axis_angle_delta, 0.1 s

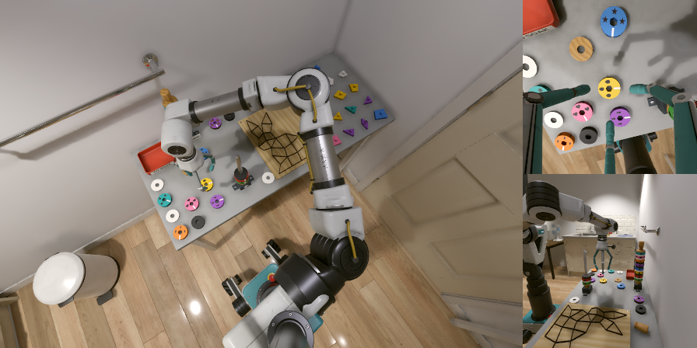R 552 -75 857, 0 0 -100, -82 -57 0, 75, tips 0 -44 200, 38 22 200, -38 22 200. Camera 164 -41 1721, 27 -23 -93, -64 -77 0

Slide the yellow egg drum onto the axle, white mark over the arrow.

position: 0.1 0.2 -3.6; rotation: -0.58 -0.81 -0.02 0.5; gripper: 7.5; thumb: 0.0 0.0 0.0; index: 0.0 0.0 0.0; middle: -0.1 0.0 0.0
